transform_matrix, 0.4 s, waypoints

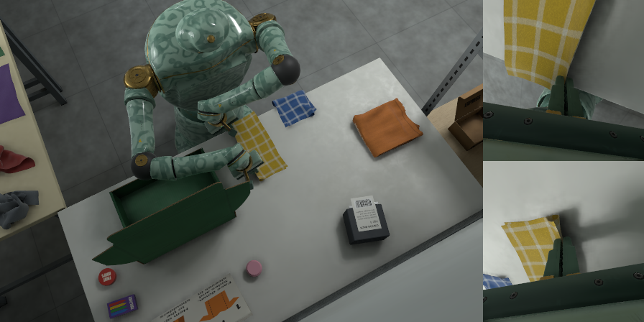R 546 -10 824, 1 30 -95, 3 -95 -30, 2. L 351 -12 824, 0 31 -95, 3 -95 -31, 2. Base. Camera 1016 -223 2210, -35 13 -93, 44 89 -5
right matrix: 0.999 0.031 0.012 0.546 0.026 -0.953 0.301 -0.010 0.021 -0.301 -0.953 0.824; gripper: 0.002
left matrix: 1.000 0.029 -0.003 0.351 0.029 -0.951 0.309 -0.012 0.006 -0.309 -0.951 0.824; gripper: 0.002
base: 0.000 0.000 0.000

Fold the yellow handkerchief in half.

right matrix: 0.999 0.033 0.014 0.546 0.027 -0.954 0.298 -0.011 0.023 -0.297 -0.954 0.824; gripper: 0.018
left matrix: 1.000 0.030 -0.004 0.351 0.030 -0.951 0.308 -0.012 0.005 -0.308 -0.951 0.824; gripper: 0.014
